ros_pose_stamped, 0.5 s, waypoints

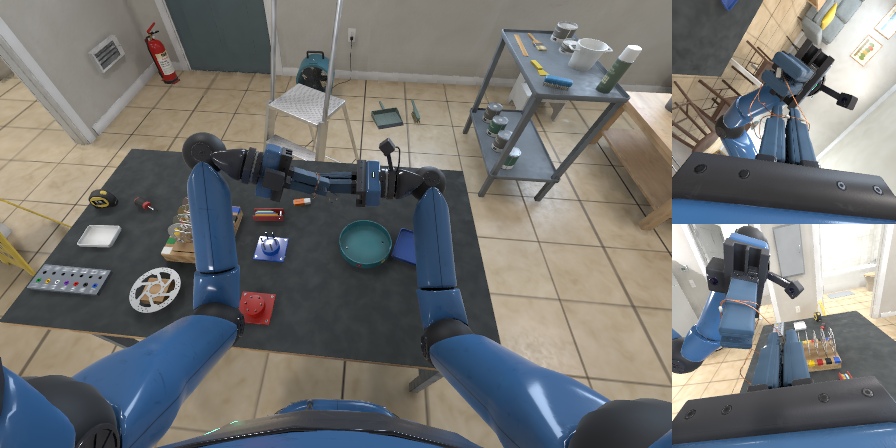R 558 47 1174, 3 100 -4, 100 -3 0, 8. L 519 46 1203, 0 -94 -35, 43 -31 85, 7. Base. Camera 104 3 1642, 59 2 -81, 4 -100 0
right_pose: {position: {x: 0.5585, y: 0.0470, z: 1.1737}, orientation: {x: -0.518, y: -0.501, z: -0.497, w: 0.483}}
right_gripper: {position: 0.0077}
left_pose: {position: {x: 0.5192, y: 0.0457, z: 1.2033}, orientation: {x: 0.800, y: 0.181, z: -0.124, w: 0.558}}
left_gripper: {position: 0.0070}
base: {forward: 0.0000, left: 0.0000, turn_left: 0.000}

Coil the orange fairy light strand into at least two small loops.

right_gripper: {position: 0.0000}
left_gripper: {position: 0.0086}
base: {forward: 0.0001, left: 0.0001, turn_left: 0.000}
